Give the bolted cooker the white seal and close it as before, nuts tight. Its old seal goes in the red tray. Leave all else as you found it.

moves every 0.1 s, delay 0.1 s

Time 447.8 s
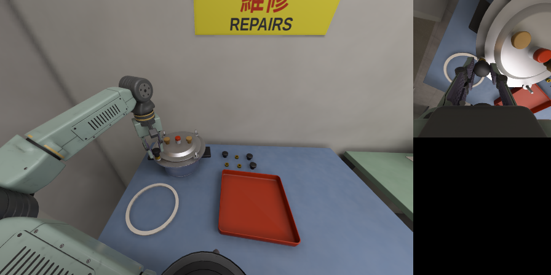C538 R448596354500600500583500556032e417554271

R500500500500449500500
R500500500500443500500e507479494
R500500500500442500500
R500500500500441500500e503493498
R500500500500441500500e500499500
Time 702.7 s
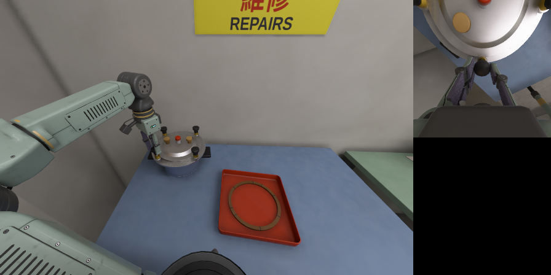C538 R448593354500600500575500434032e420544268

R500505500
hold
hold
hold
R500501500500523500500
R500501500500546500500e493518505
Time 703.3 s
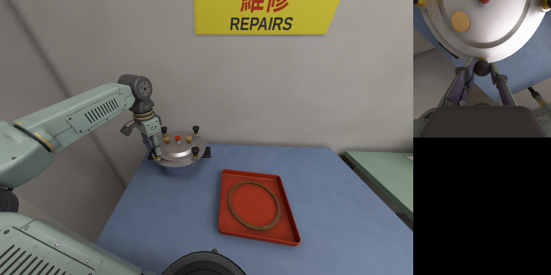C538 R448595354500600500575500434032e420545268

R500501500500557500500
R500501500500557500500
R500501500500559500500
R500501500500559500500
R500501500500558500500e499504501
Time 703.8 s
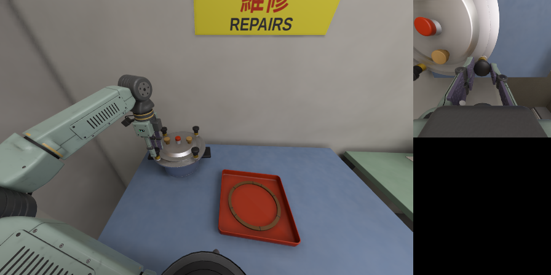C538 R448595354500600500494500400032e417553271

R500501500500557500500
R500501500500558500500e500499499
R500501500500557500500e500499498
R500501500500558500500
R500501500500558500500e500499499
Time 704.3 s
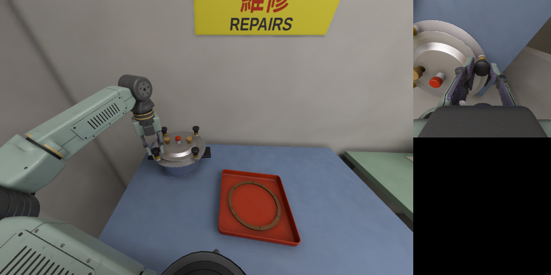C538 R448595354500600500407500464032e417554271

R500501500500557500500
R500501500500558500500e499503500
R500501500500558500500e500499499
R500501500500558500500
R500501500500558500500e500499499
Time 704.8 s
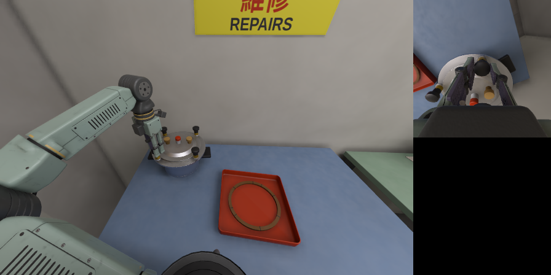C538 R448595354500600500420500560032e417555272

R500501500500558500500e500499498
R500501500500557500500
R500501500500557500500e500500499
R500501500500558500500e500499498
R500501500500558500500e500497497
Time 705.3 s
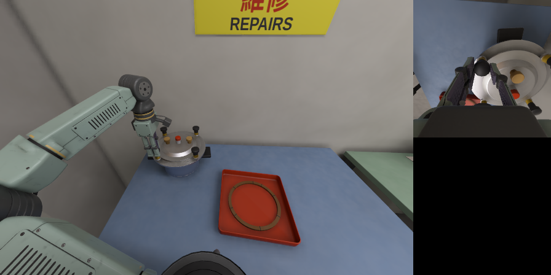C538 R448595354500600500511500599032e417555272

R500501500500558500500e500499499
R500501500500557500500
R500501500500557500500e500499499
R500501500500558500500e500499499
R500501500500558500500
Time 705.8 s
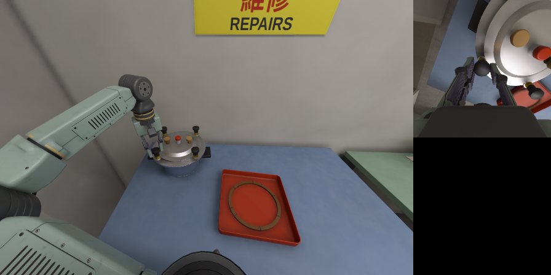C538 R448595354500600500591500542032e417555272

R500501500500554500500
R500501500500535500500
R500501500500515500500
hold
hold
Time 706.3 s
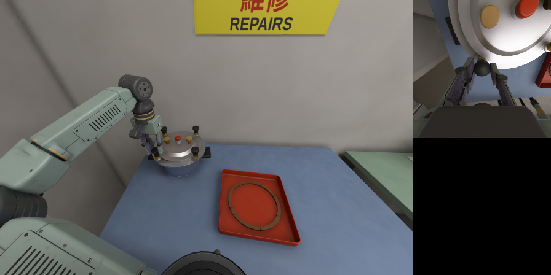C538 R448595354500600500598500481032e416558273

R500501500500499500510
R500501500500499500508
hold
hold
R500499500500496500500
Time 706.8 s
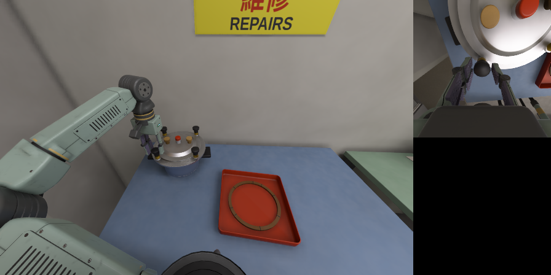C538 R448595354500600500598500482040e416559273

R500499500500477500500
R500500500500456500500
R500500500500444500500e503484494
R500500500500441500500
R500499500500442500500
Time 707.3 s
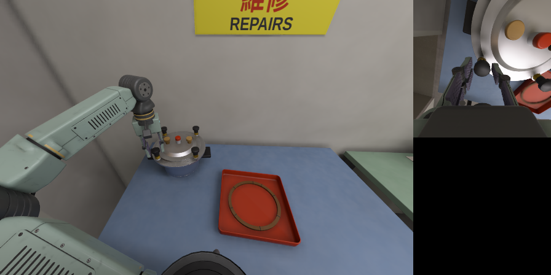C538 R448595354500600500590500543040e417555271

R500499500500441500500
R500500500501442500500e506480493
R500500500501441500500e503490496
R500500500500441500500e501496498
R500500500500442499500e500501500
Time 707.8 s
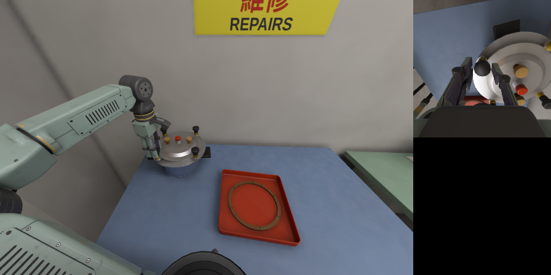C538 R448595354500600500509500600040e419546269

R500500500500441500500e500499499
R500500500500442500500e499503500
R500500500500442500500e500500500
R500500500500442500500e501497499
R500499500500441500500e500499499
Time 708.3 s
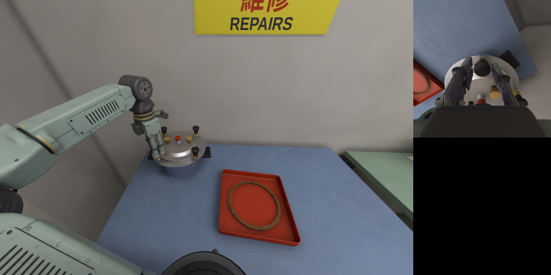C538 R448595354500600500418500557040e419547269

R500500500500442500500e500500500
R500500500500441500500e499503500
R500500500500442500500
R500500500500441500500e499502500
R500500500500441500500e500499500
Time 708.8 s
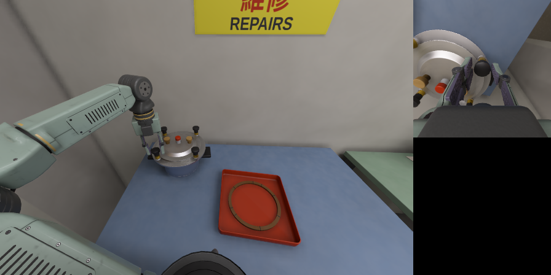C538 R448595354500600500409500458040e419546269

R500500500500442500500e498504501
R500500500500442500500e501498500
R500500500500441500500e499504501
R500500500500445500500e500501500
R500500500500464500500
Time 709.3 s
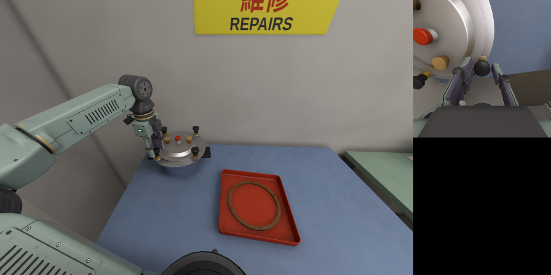C538 R448595354500600500490500401040e419546269

R500500500500486500500
hold
R500500500500500500482
hold
hold
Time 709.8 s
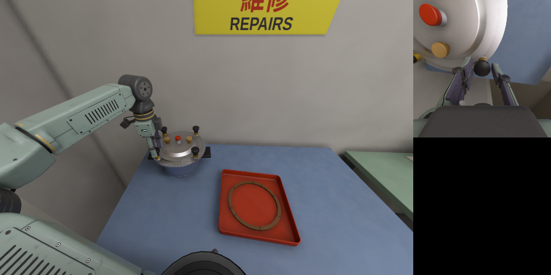C538 R448595354500600500511500401037e419546269

hold
hold
hold
hold
hold
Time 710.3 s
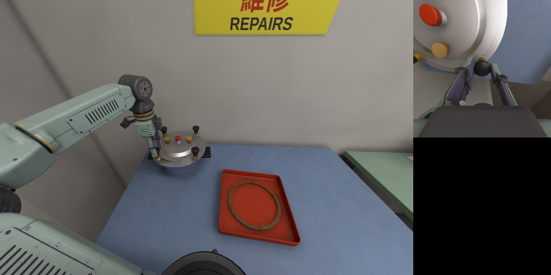C538 R448595354500600500511500401032e419546269

R500500500500504500500
R500500500500523500500
R500500500500544500500
R500500500500556500500
R500500500500559500500
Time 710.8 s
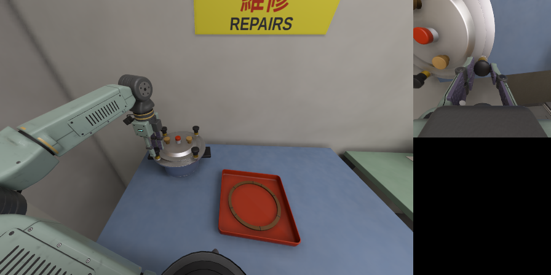C538 R448595354500600500471500404032e418548269

R500500500500559500500
R500500500500560500500e497510503
R500500500500559500500e499503501
R500500500500559500500
R500500500500558500500e501498500
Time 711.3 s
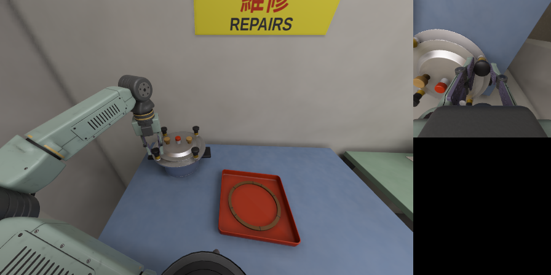C538 R448595354500600500402500478032e417555271

R501500500500558500500
R501500500500559500500e501497499
R500500500500558500500e501496499
R500500500500558500500
R500500500500559500500e500500500
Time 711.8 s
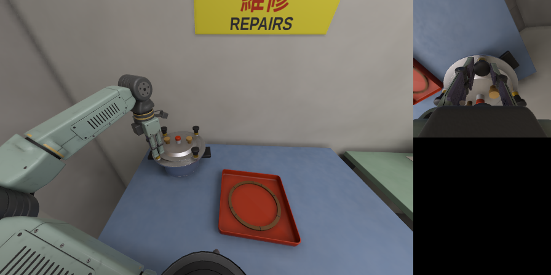C538 R448595354500600500424500565032e417554271

R501500500500559500500e500500500
R501500500500558500500e499502500
R501500500500558500500e500499499
R500500499500559500500
R500500499500559500500e501496498
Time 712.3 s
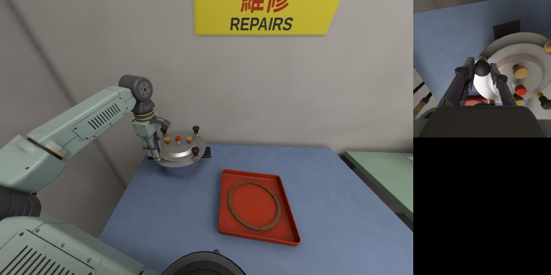C538 R448595354500600500528500596032e417555272

R500500499500560500500
R500500499500559500500e499502500
R500500500500558500500e500498499
R500500500500559500500
R500500500500555500500
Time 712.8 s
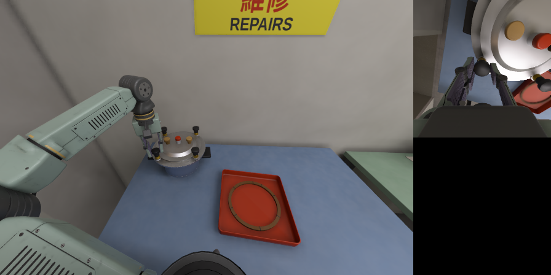C538 R448595354500600500597500524032e417555271

R500500500500536500500
hold
R500500500500502500500
hold
R500500500500500500510
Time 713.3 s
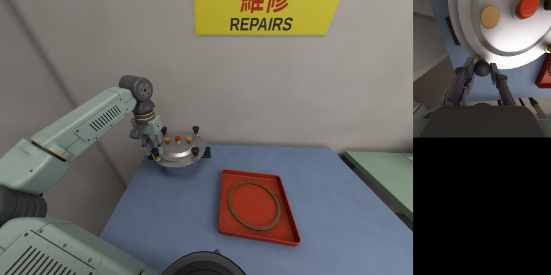C538 R448595354500600500598500482032e416558273

R500500500500500500508
hold
hold
R500500500500496500500
R500500500500477500500e502490496
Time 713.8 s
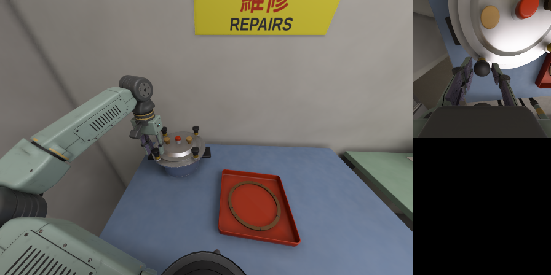C538 R448595354500600500598500482040e416558273

R500500500500456500500
R500500500500444500500
R500500500500441500500
R500500500501441500500
R500500500501442500500
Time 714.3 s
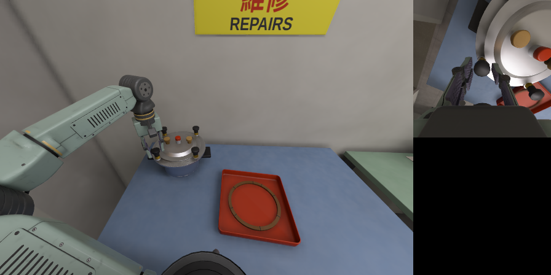C538 R448595354500600500579500561040e418551271

R500500500500442500500
R500500500500442499500e502494498
R500499500500442500500e500499498
R500500499500441500500e498504500
R500500500500441500500e500500500
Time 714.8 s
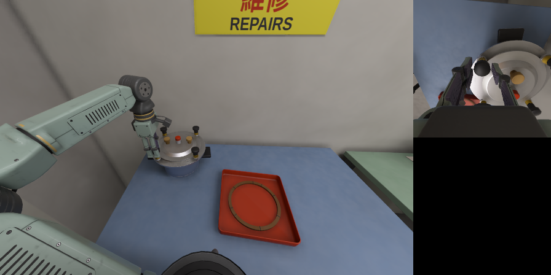C538 R448595354500600500488500599040e419546269

R500500500501441500500e499503500
R500500500500441500500
R500500500500441500500e499501500
R500499500500442500500e500499500
R500500500500442500500e498505501
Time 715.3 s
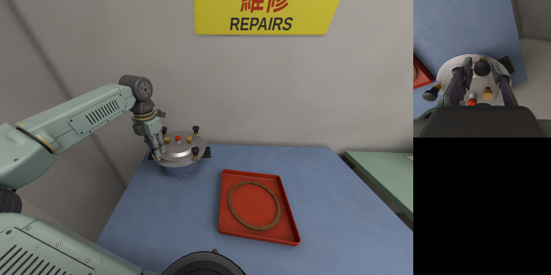C538 R448595354500600500408500540040e419546269

R500500500500441500500
R500500500500442500500e500500500
R500500500500442500500e500500499
R500500500500442500500e499504501
R500500500500441500500e500500500
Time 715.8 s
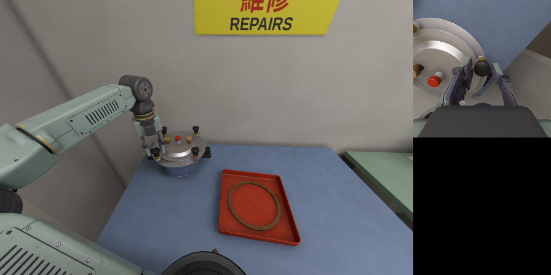C538 R448595354500600500419500441040e419546269

R500500500500441500500e501497499
R500500500500440500500e500500500
R500500500500446500500
R500500500500465500500
R500500500500486500500
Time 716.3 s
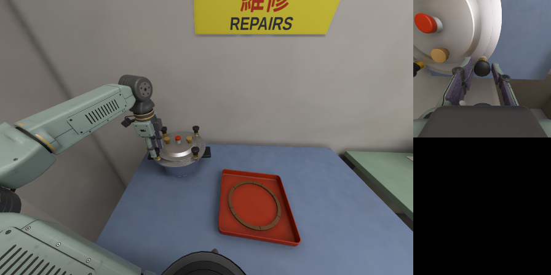C538 R448595354500600500506500400040e420546268

hold
R500500500500500500482
hold
hold
R500500500
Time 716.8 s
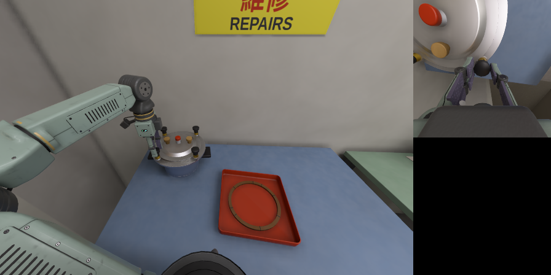C538 R448595354500600500512500401033e420544268

hold
hold
hold
hold
R500500500500504500500
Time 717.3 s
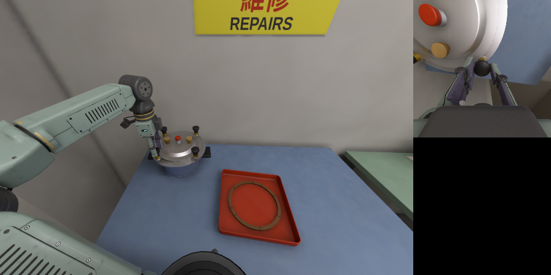C538 R448595354500600500511500401032e420544268

R500500500500523500500
R500500500500544500500
R500500500500557500500
R500500500500558500500e493521506
R500500500500559500500
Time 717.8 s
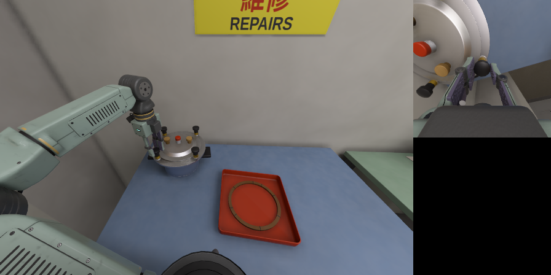C538 R448595354500600500451500413032e418549269

R500500500500558500500
R500500500500559500500e499504501
R500500500500560500500
R500500500500558500500e501497499
R500500500500559500500e501497499
